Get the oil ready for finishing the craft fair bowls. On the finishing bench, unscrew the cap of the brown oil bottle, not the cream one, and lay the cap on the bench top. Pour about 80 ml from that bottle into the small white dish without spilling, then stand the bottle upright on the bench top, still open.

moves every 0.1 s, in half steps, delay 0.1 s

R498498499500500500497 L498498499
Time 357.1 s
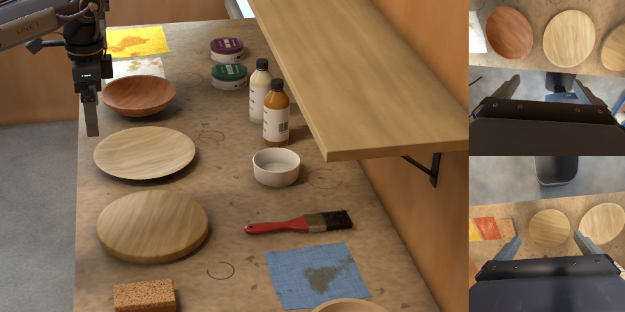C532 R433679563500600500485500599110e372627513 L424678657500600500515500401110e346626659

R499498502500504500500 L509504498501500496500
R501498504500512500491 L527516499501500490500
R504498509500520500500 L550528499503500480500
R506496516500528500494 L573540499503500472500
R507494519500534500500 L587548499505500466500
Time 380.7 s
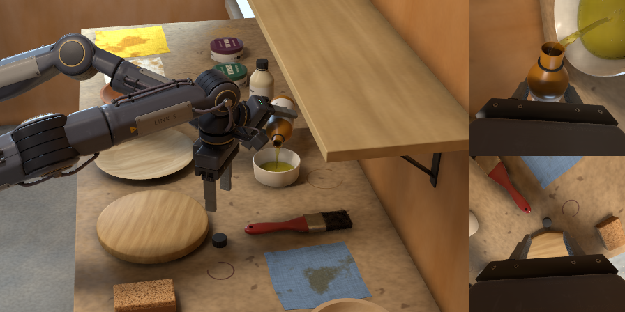C532 R490720556500600500464500407066e420667521 L531729644581540543451586513061e411682641

hold
hold
hold
hold
hold
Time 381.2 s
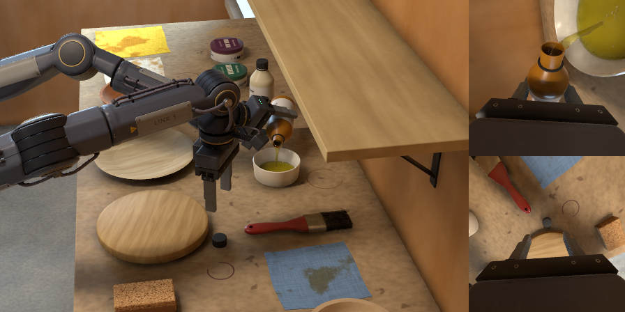C532 R490720556500600500464500407066e420667521 L530729644581540543451586513061e411682641

hold
hold
hold
hold
hold
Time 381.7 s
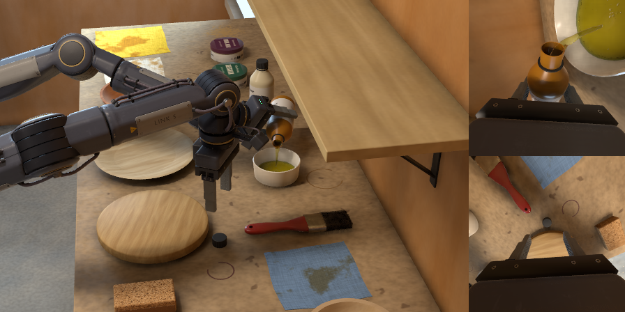C532 R490720556500600500464500407066e420667521 L530729644581540543451586513061e411682641

hold
hold
hold
hold
hold
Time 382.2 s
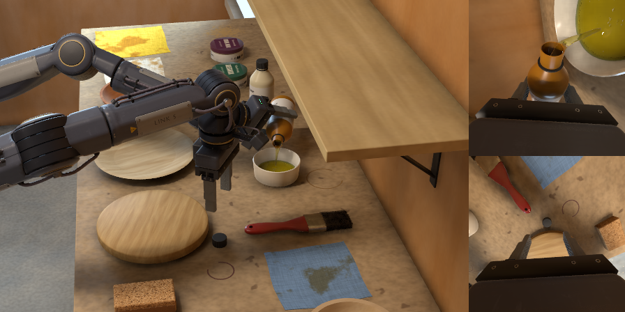C532 R490720556500600500464500407066e420667521 L530729644581540543451586513061e411682641

hold
L496498499498500499500
L496500499494500500500
L498502501487500501500
L498504501479500503500
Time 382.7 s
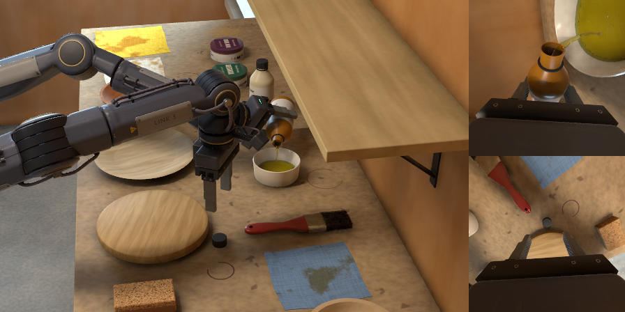C532 R490720556500600500464500407066e420667521 L530730644581541542451586510061e411682642

L496506499470500502500
L496508499466500503500
L497508497465500505500
L497502495464500505500
L496496493464500505500
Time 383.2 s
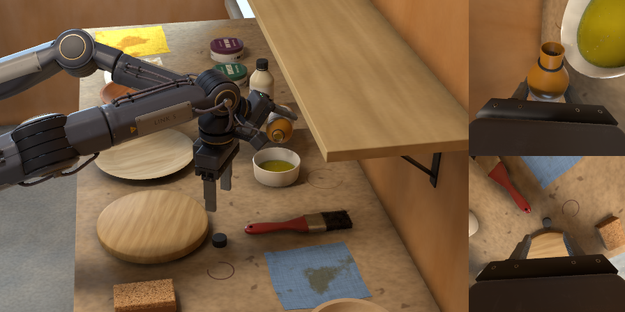C532 R490720556500600500464500407066e420667521 L530732644579553530448585488061e410682647

L494488490462500504500
L494482490464500503500
L494484498468492497500
L495490505469484494500
L494492507469480492500
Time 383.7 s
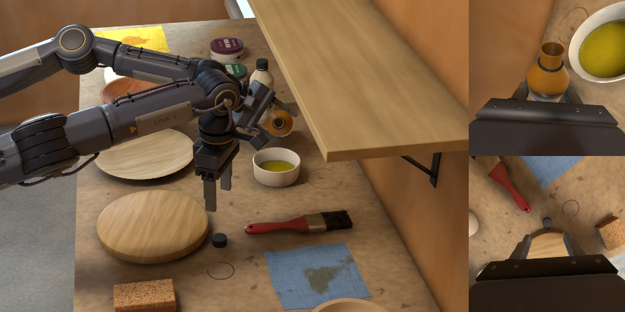C532 R490720556500600500464500407066e420667521 L530729642578562512447575460061e409683654

L494492509471480492500e496502515
L494492509471480492500
L495490511472480490500
L493490511472480490500
L493492511471478492500
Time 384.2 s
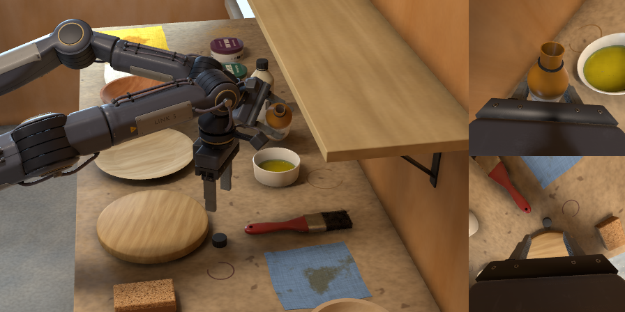C532 R490720556500600500464500407066e420667521 L529728645581558510465561429061e406680659

L494492509471480492500
L495492509471480492500
L493492511471480492500
L494492509472478490500
L493490511472478490500
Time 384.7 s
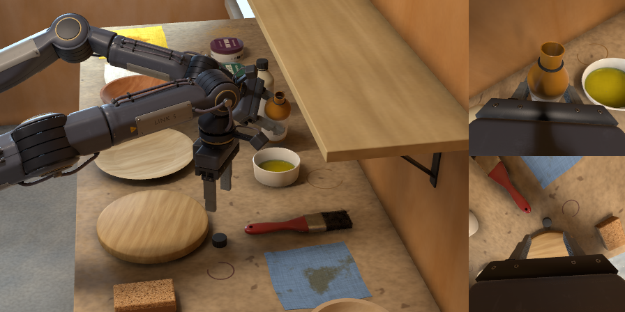C532 R490720556500600500464500407066e420667521 L529726647582556510482543411061e405678661

L495490509471480492500
L495492511469480492500e497504510
L494494509471480492500e498504508
L494492509472480490500
L494492509473482491500
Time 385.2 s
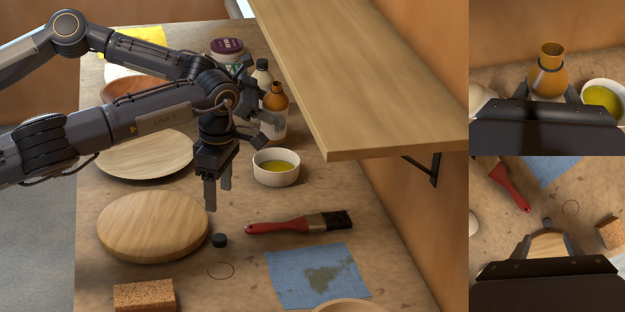C532 R490720556500600500464500407066e420667521 L528725650585552512505515401061e403676663

L494506507479486494500
L495518505486490496500
L496526501492494498500
L498524501496498499536
L498516501500500500500
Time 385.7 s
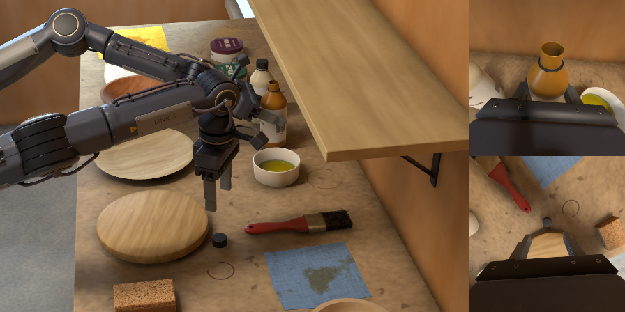C532 R490720556500600500464500407066e420667521 L527728651586550513515500401061e404677663

hold
hold
hold
hold
hold
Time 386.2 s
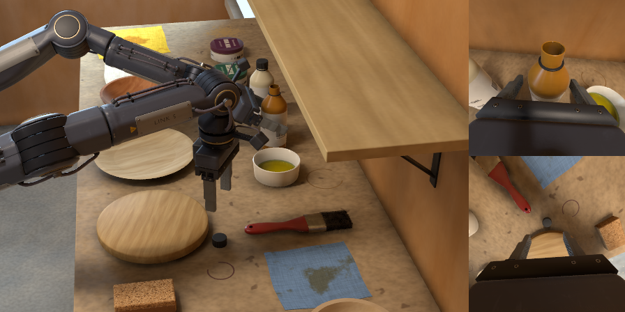C532 R490720556500600500464500407066e420667521 L527730652586550513515500401097e404678663

hold
L480494497500500500504
L462486494500500500511
L440474492
L424468490500500500513e457442528
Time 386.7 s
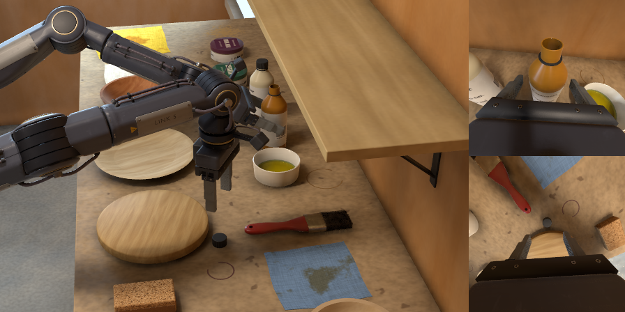C532 R490720556500600500464500407066e420667521 L522728651586550513515500401097e400670665

L419454486e449438528
L421444487e447436521
L428440489e449440513
L439442490
L455456492
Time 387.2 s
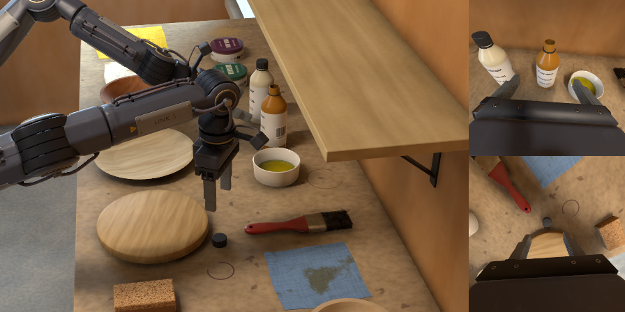C532 R490720556500600500464500407066e420667521 L503715648586550513515500401110e385654671

L471470494
L486484498
L494494498
hold
hold
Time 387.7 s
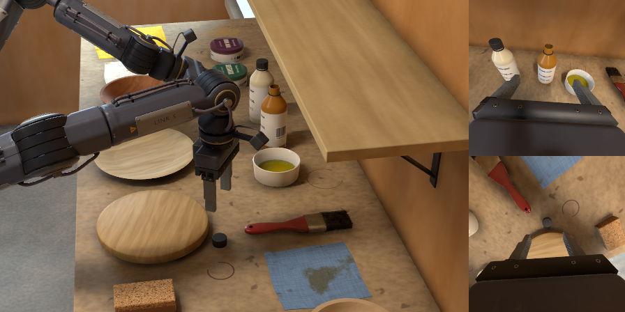C532 R490720556500600500464500407066e420667521 L497710647586550513515500401110e382650671

hold
hold
hold
hold
hold
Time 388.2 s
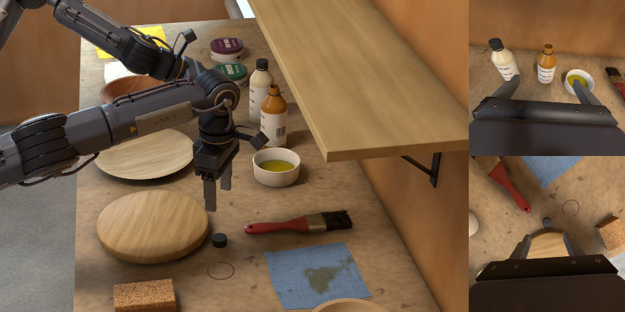C532 R490720556500600500464500407066e420667521 L497710647586550513515500401110e382650671

hold
hold
hold
hold
hold
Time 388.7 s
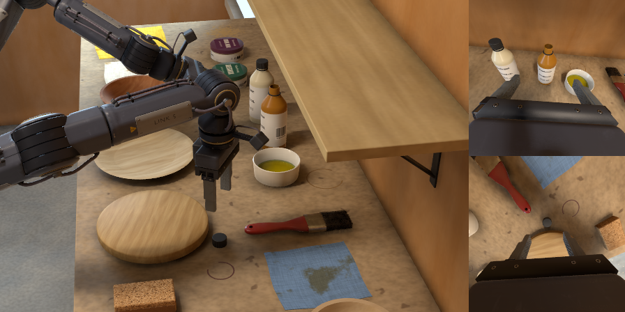C532 R490720556500600500464500407066e420667521 L498710647586550513515500401110e382650671

hold
L498498499
hold
hold
L498498499
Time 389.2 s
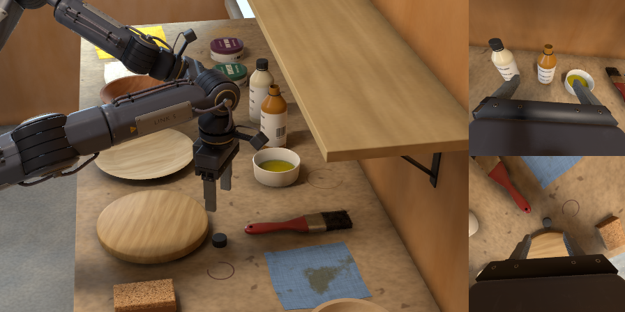C532 R490720556500600500464500407066e420667521 L498710647586550513515500401110e382650671

hold
hold
hold
hold
hold
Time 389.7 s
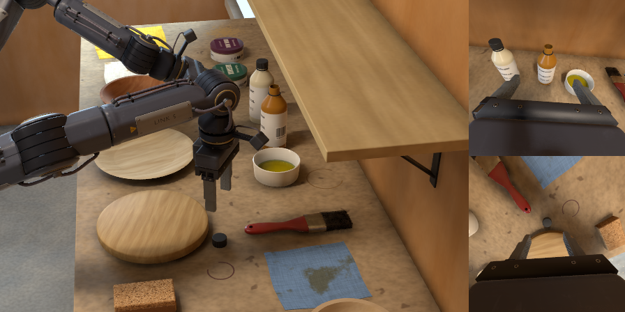C532 R490720556500600500464500407066e420667521 L498710647586550513515500401110e382650671

done
